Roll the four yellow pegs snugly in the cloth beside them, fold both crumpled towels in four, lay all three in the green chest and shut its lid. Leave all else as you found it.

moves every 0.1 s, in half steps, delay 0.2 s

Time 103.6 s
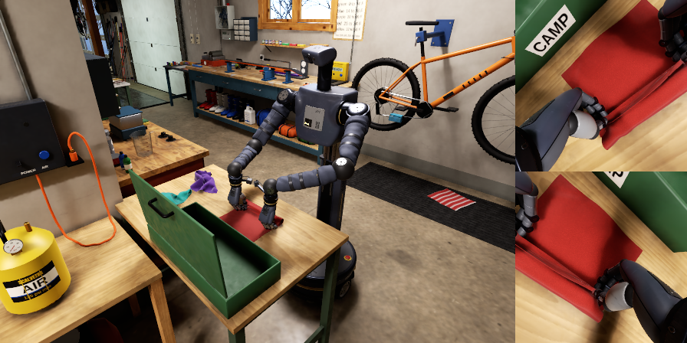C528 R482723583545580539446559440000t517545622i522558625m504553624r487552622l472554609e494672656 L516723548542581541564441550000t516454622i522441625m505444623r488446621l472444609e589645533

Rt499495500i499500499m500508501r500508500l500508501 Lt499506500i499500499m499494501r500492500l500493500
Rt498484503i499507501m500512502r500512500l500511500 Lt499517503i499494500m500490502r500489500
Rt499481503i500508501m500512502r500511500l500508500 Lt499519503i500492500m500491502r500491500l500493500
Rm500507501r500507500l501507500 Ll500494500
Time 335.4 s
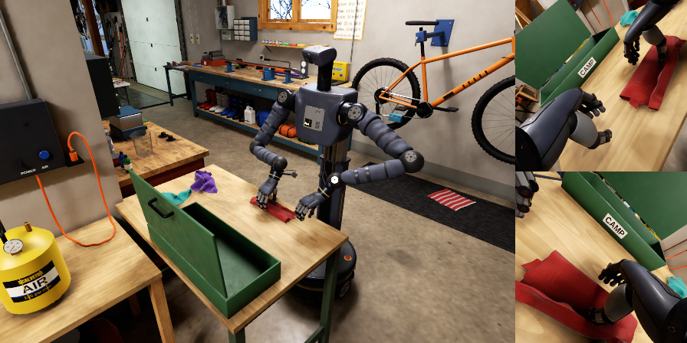C528 R514720578498600498436497423059t515510624i521584625m504583625r488584622l473586609e499680673 L554711544485599500596514526036t514479625i521428625m504428625r487427621l473425609e658639533

R502512502t500498500i500501500m500502500r500501500l500501500
R500510502i500501500r500501500
R500510502i500501500r500501500l500501500
R500508502i500501500r500501500
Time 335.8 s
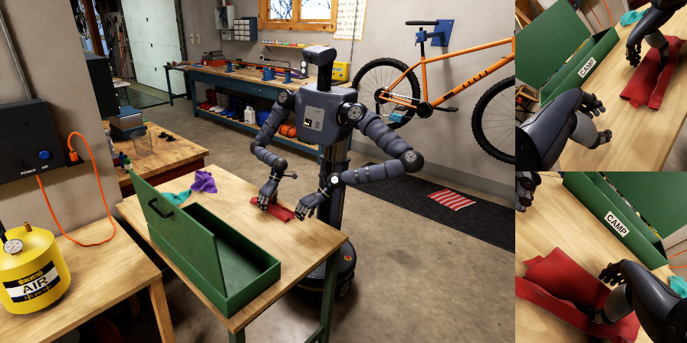C528 R514723579498600498436497423063t515508624i521585625m504586625r488586622l472589609e499681674 L554711544485599500596514526036t514479625i521428625m504428625r487427621l473425609e658639533

R502506500
hold
hold
hold
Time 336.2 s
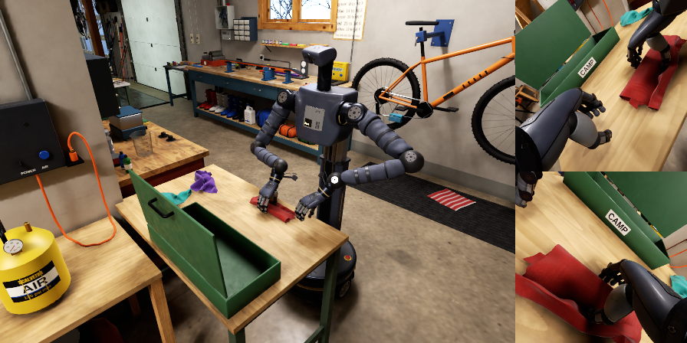C528 R514724579498600498436497423064t514507624i521586625m504586625r488587622l472589609e500681675 L554711544485599500596514526036t514479625i521428625m504428625r487427621l473425609e658639533

Rt501499500
hold
hold
hold
hold
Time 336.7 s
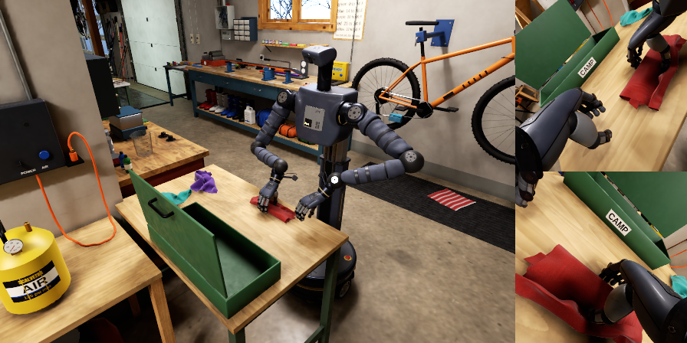C528 R514724579498600498436497423064t515507624i521586625m504586625r488587622l472589609e500681675 L554711544485599500596514526036t514479625i521428625m504428625r487427621l473425609e658639533

R498500500500500498500t500502500i500499500m500499500r500499500
R498500500502500498500t500501500m500499500r500496500l500497500
R498500498502500498500t500506500i500497500r500494500l500493500
Rt500504500i500496500m500497500r500497500l500499500
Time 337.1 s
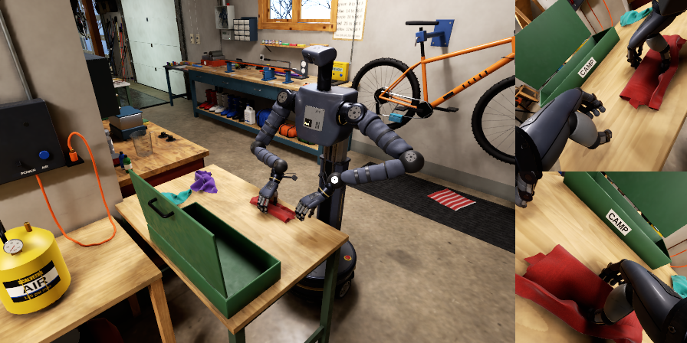C528 R514724579499600498436498423063t515508624i521586625m504585625r488584622l473587610e500681675 L554711544485599500596514526036t514479625i521428625m504428625r487427621l473425609e658639533

R498500498t500504500i500498500m500499500r500496500l500496500
R498500498t500508500i500496500m500497500r500496500l500496500
R498500498t500501500i500499500m500499500
R498500498t500505500i500496500m500498500r500497500l500497499
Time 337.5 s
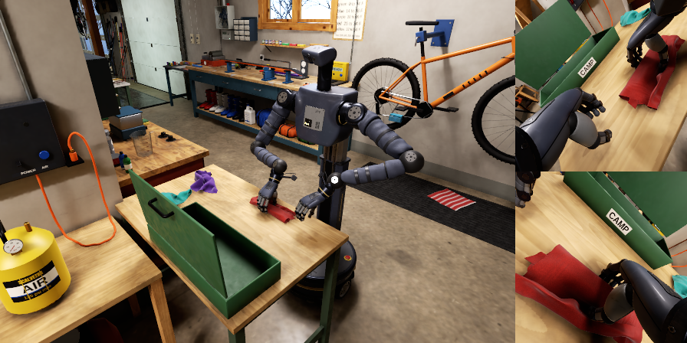C528 R514724579499600499436498423055t515513624i521582625m504584625r488580622l473582610e500681674 L554711544485599500596514526036t514479625i521428625m504428625r487427621l473425609e658639533

R498500498t499500500i500498500m500497500r500501500l500501500
R498500498t500503500m500499500r500498500l500499500
Rt500508499i500496500m500497500r500497500l500498500
R498500498t501514498i500493499m500497499
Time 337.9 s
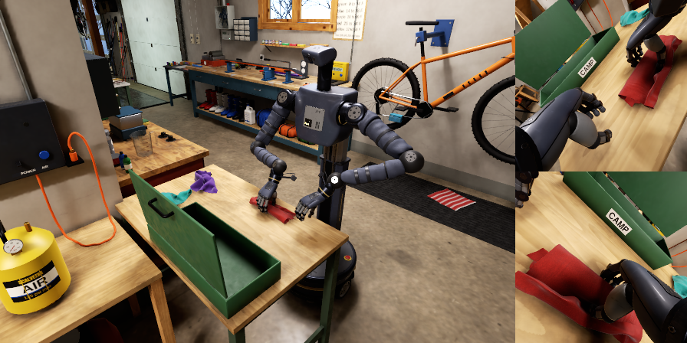C528 R513724578499600498436498423049t515516624i521579625m504581625r488577622l472580609e499681674 L554711544485599500596514526036t514479625i521428625m504428625r487427621l473425609e658639533

Rt501513498i500493499m500496499l500497500
Rm500497500r500497500l500497500
Rt500504500i500496500m500497500r500496500l500496500
Rt500501500i500497500r500496500
